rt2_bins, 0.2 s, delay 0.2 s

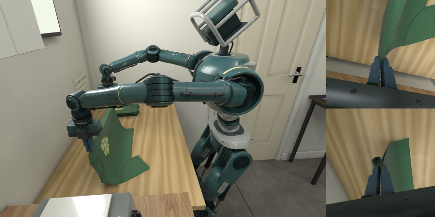R 615 -223 1009, 0 -1 -100, -100 0 0, 4. L 616 216 1009, 1 -2 -100, -100 -2 -1, 4. Base. Camera 360 803 1458, -6 -90 -44, -100 7 -2

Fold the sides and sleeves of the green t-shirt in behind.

0 128 127 128 128 128 128 255 128 128 128 128 128 128 254 128 128 128
